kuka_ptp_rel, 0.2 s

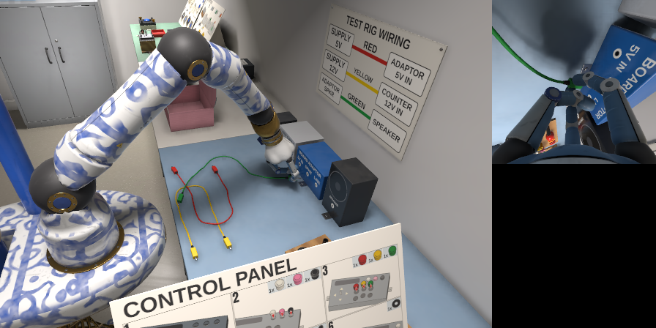R joints -2 43 24 97 -62 34 83, 631 136 45, 43 -12 -90, 86 -24 44, 15, tips 0 24 114, 11 0 142, -11 0 143. Torso joints 535. Base. Camera 231 -552 669, 27 75 -60, 95 -31 4

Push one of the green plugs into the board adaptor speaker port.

PTP_REL {A1 3.58, A2 -0.21, A3 2.88, A4 1.64, A5 -3.04, A6 -3.23, A7 -6.01}
GRIP(19.1)
